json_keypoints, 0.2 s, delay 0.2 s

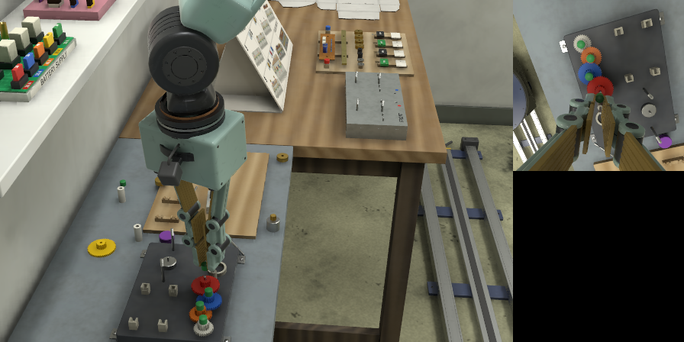R 704 52 97, -4 -9 -99, 92 -39 0, 11. Base. Camera 542 870 759, 9 -84 -53, -99 -10 0
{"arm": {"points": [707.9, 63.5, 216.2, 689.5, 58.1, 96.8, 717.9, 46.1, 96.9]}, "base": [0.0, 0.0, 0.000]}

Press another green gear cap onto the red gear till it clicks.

{"arm": {"points": [708.9, 61.7, 209.4, 695.3, 56.2, 89.8, 714.0, 48.3, 89.8]}, "base": [0.0, -0.2, 0.000]}
